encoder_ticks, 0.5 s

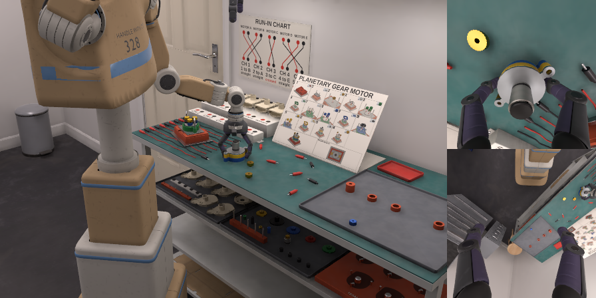R joints 154 -8 -141 67 -75 79 54, 385 -140 639, 0 0 -100, 0 100 0, 126, tips 0 -74 146, 0 74 147. L joints 7 6 23 69 -11 -76 -8, 318 419 16, 0 1 -100, -100 -9 0, 68, tips 0 43 146, 0 -42 147. Torso joints 711. Base. Camera 520 -1330 809, -13 91 -40, 99 14 -1
3795,1957,446,2816,1198,2945,2664,126,0,-74,146,0,74,147,2123,2117,2313,2827,1923,1180,1953,68,0,43,146,0,-42,147,711,0,0,2048

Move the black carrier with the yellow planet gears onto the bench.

3796,1959,447,2818,1196,2944,2664,126,0,-74,146,0,74,147,2108,2097,2338,2937,1906,1090,1951,84,0,51,146,0,-50,147,711,0,0,2048
